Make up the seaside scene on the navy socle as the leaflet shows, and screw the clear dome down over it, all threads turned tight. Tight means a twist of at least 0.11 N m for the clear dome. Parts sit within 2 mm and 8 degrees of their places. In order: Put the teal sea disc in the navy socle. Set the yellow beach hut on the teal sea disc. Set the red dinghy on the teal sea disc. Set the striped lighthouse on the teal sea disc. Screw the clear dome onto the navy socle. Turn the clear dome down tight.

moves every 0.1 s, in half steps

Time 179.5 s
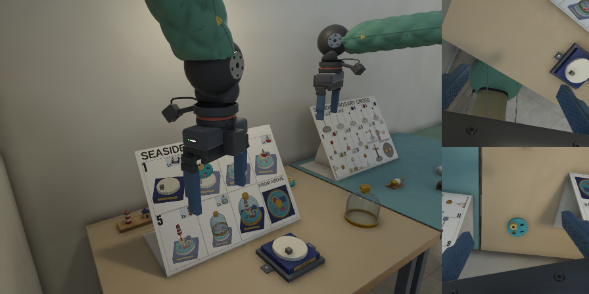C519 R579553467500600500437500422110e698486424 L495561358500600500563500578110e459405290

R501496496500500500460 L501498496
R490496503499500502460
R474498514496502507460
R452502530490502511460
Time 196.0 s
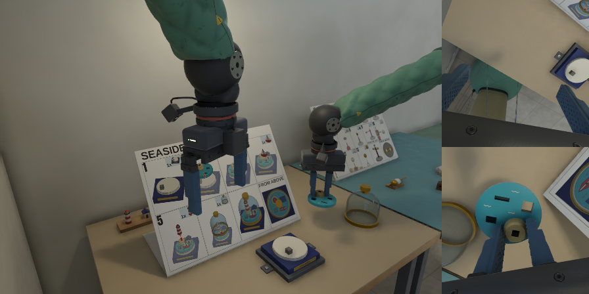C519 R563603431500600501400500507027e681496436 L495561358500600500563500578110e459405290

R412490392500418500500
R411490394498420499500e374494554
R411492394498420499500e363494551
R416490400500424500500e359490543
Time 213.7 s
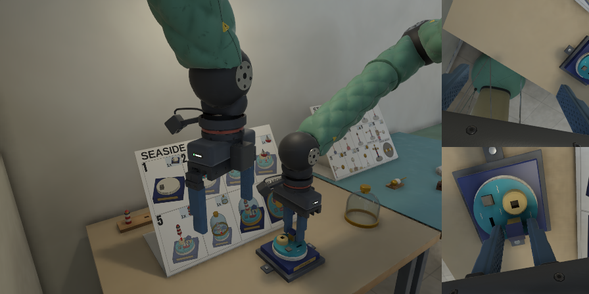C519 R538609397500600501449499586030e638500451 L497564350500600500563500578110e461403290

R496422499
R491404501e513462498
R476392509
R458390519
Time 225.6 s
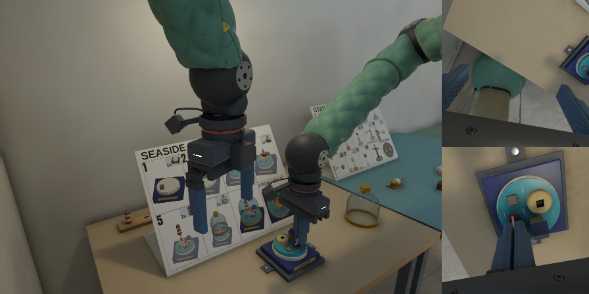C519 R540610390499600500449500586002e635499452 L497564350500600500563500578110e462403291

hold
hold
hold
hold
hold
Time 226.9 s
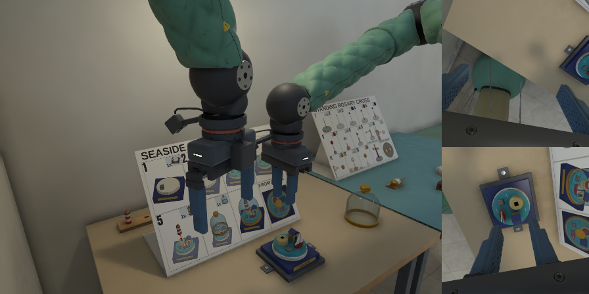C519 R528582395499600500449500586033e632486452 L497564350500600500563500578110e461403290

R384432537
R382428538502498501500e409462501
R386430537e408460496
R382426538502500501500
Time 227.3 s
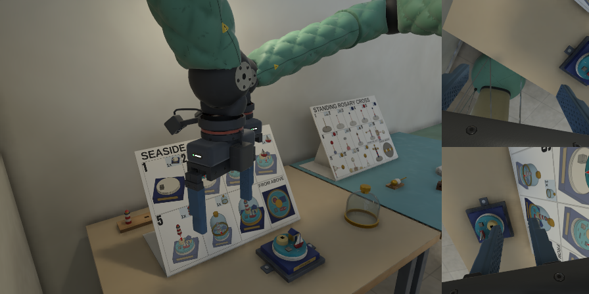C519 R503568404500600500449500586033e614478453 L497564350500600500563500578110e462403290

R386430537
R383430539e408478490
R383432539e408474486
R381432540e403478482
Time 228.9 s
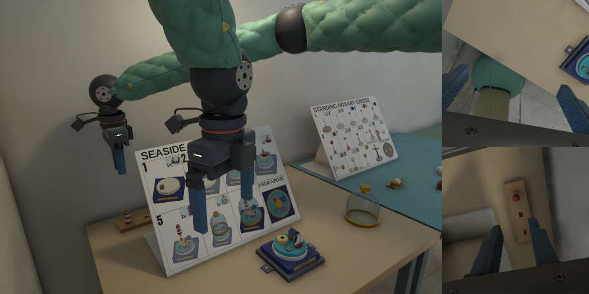C519 R425581432500600500449500586033e547490436 L497564350500600500563500578110e463402291

R499576497
R501576498
R503572499
R503566499
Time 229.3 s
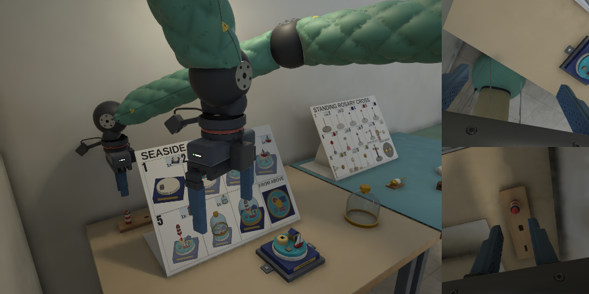C519 R424597432500600500449500586033e545498435 L497564350500600500563500578110e462403290

R501552496
R501536496
R501516496
hold
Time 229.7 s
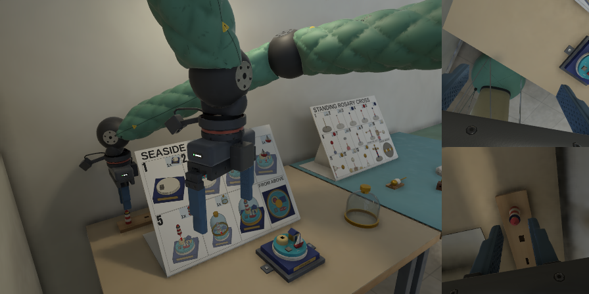C519 R425606433500600500449500586033e544503434 L497564350500600500563500578110e463403290

hold
hold
hold
R499496497e472488482
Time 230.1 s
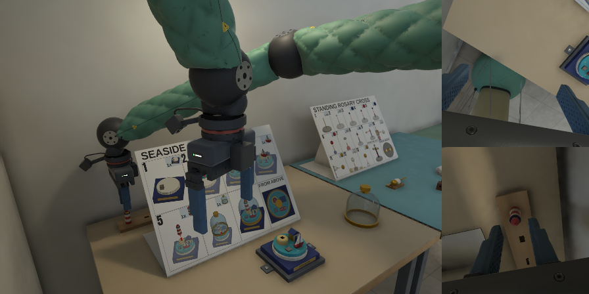C519 R425606432500600500449500586033e544503434 L497564350500600500563500578110e462403290

Re462464476
Re455452472
Re456458473
R501494496500498500500e454462468
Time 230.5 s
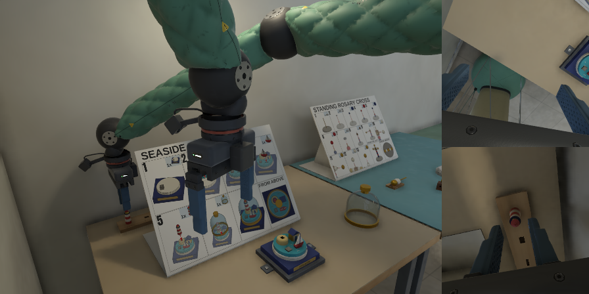C519 R425606432500600500449500586033e538491430 L497564350500600500563500578110e463402291

Re453464465
Re451470462
Re454472461
Re453476459
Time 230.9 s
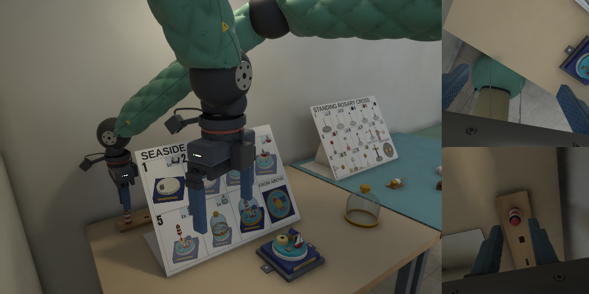C519 R425606432500600500448500586033e531479425 L497564350500600500563500578110e463402291

Re457482460
hold
hold
R503498499
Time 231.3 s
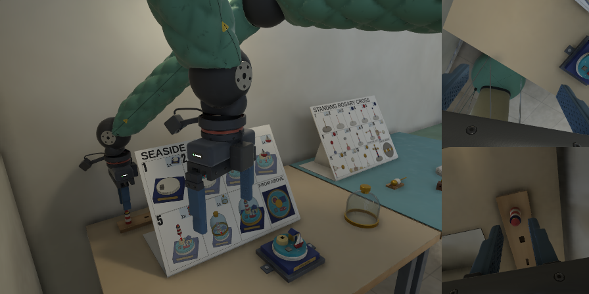C519 R425606432500600500448500586033e527473420 L497564350500600500563500578110e463402291

hold
hold
R501510496e490544499
R501524496500502500500e494566506
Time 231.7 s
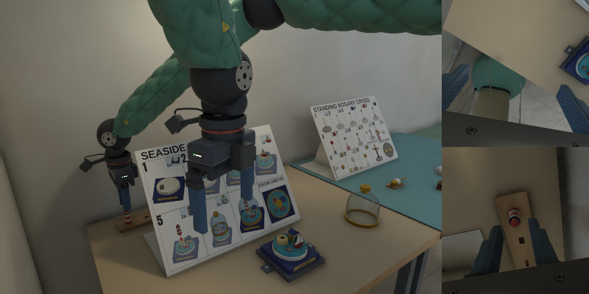C519 R425608432500600500448500586033e527475420 L497564350500600500563500578110e463402291

R501538496e497582509
R501540496e499586510
R501532496e500574506
R501520498e496560501
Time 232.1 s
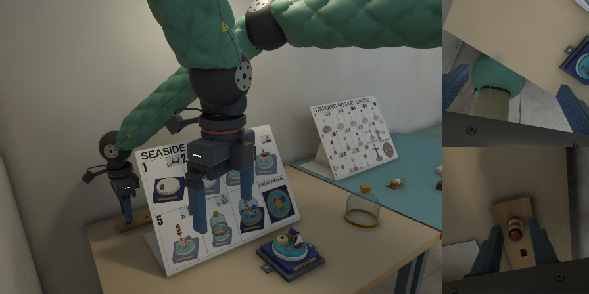C519 R425616432500600500449500586033e529486424 L497564350500600500563500578110e463402291

R501510498e492550497
Re494544498
R501498496
hold
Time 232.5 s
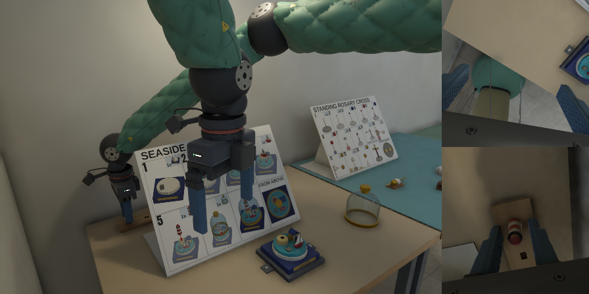C519 R425617432500600500449500586033e530489425 L497564350500600500563500578110e463402291

hold
R501496498502500501468
hold
hold
hold
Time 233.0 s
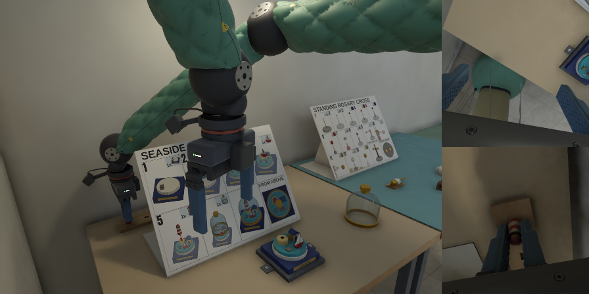C519 R425617432500600500449499586015e530489425 L497564350500600500563500578110e463403291

hold
hold
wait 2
R501476496e501526503 Le478518503
R501452496e514524513
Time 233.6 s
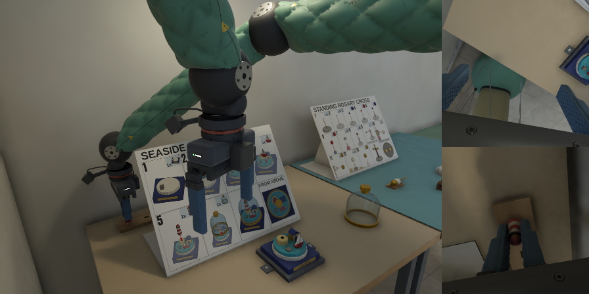C519 R425615432500600501449499586015e531489425 L497564350500600500563500578110e463403291

R503420499e526514522
R503396499e521492518
R501374496e514462509
R500364494e510446501
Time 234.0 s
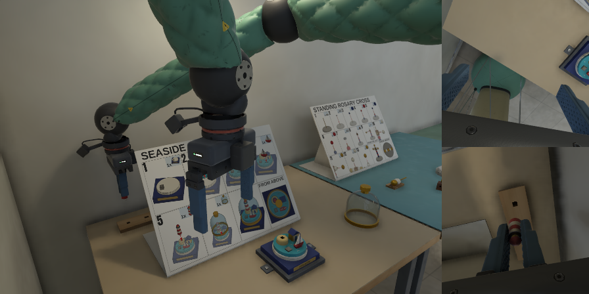C519 R425593432499600501449499586015e539482431 L497564350500600500563500578110e463402291

R499358496e509444499
R502358494e509448499
R516362491499500497500e517444499
R532368487e528442503
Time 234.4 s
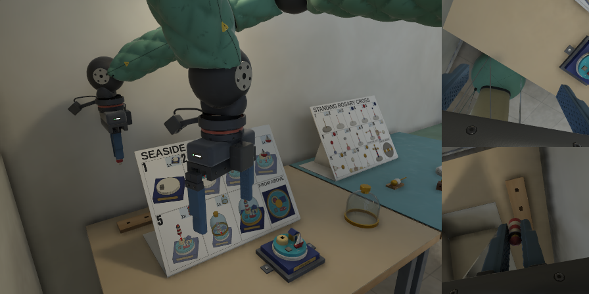C519 R427564431500600500449500586015e545466432 L497564350500600500563500578110e462402291

R553372480e547436510
R575384471e563438515
R597408463e576446519
R609432459
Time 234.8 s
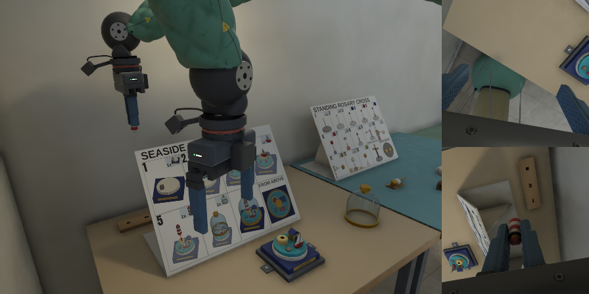C519 R444543425499600501449499586015e562449435 L497564350500600500563500578110e463402291

R617470455
R621508454e580492525
R618544458e571512526
R614566456e571554539
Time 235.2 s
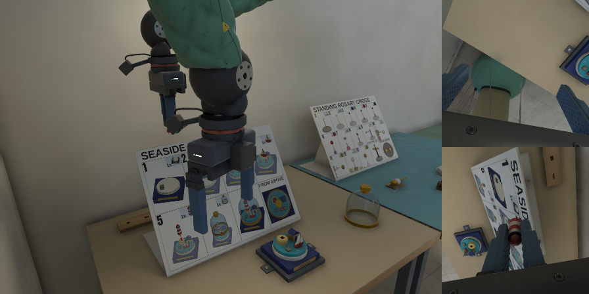C519 R465544418499600501449499586015e582444440 L497564350500600500563500578110e462403291

R607576458e564570541
R606580460e561562533
R606578460e565574533
R610578457e566576529
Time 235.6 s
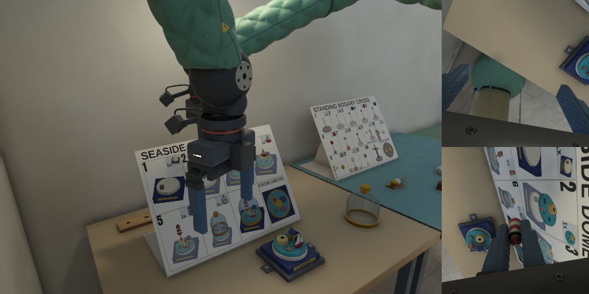C519 R490563408500600500449500586015e598457448 L497564350500600500563500578110e462403291

R609576459
R605574459
R607580458e554548514
R606578460e550546508
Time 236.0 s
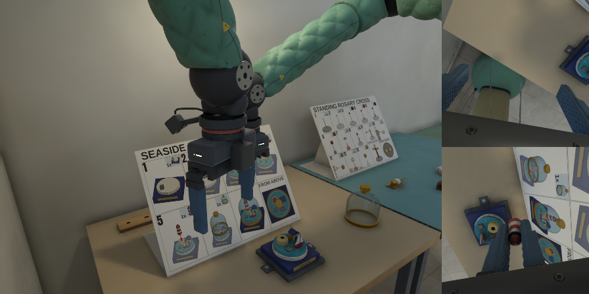C519 R513580400500600500449500586015e612468451 L497564350500600500563500578110e462403290

R602576461e550548508
R592576466
R568574474e538574507
R540570482e529586508
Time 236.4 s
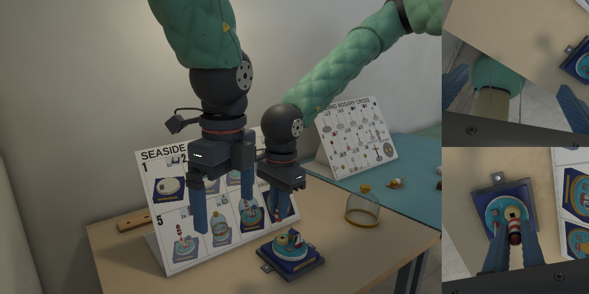C519 R529596394500600500449500586015e622479453 L497564350500600500563500578110e462403290

R518554489e521578505
R506534496e512556502
R501518496e508538501
R499500497
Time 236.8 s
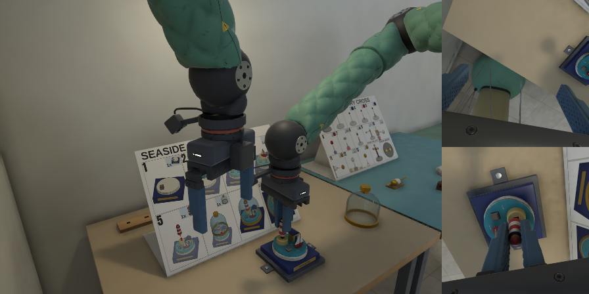C519 R531603394500600500449500586015e626492453 L497564350500600500563500578110e461403290

hold
hold
R501502498
R500508500
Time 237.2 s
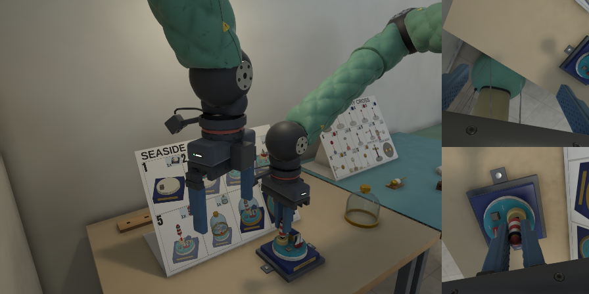C519 R531604394500600500449500586015e626492453 L497564350500600500563500578110e462403290

R500510500
R501508498e504522499
R501508496e506526500
R503508497e504526499 Le487514506
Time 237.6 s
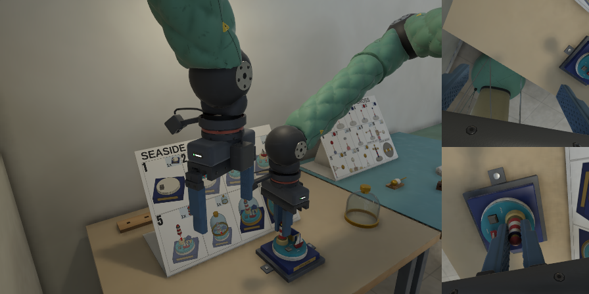C519 R531606394500600500449500586015e627496453 L497564350500600500563500578110e461403290

R501504498e503520499
Re496508499
hold
hold
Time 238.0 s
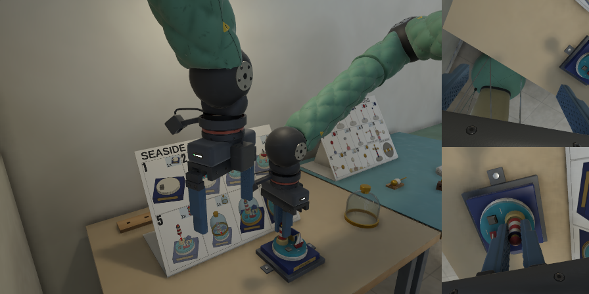C519 R531607394500600500449500586015e628498453 L497564350500600500563500578110e461403290

R501498496500500500513
hold
hold
hold
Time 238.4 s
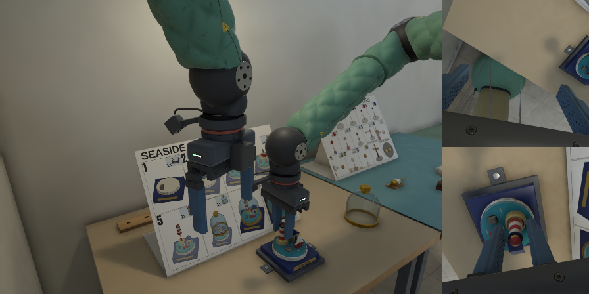C519 R531607394500600500449500586028e628498453 L497564350500600500563500578110e461403290

hold
hold
R499478497
R499456497
R503432499
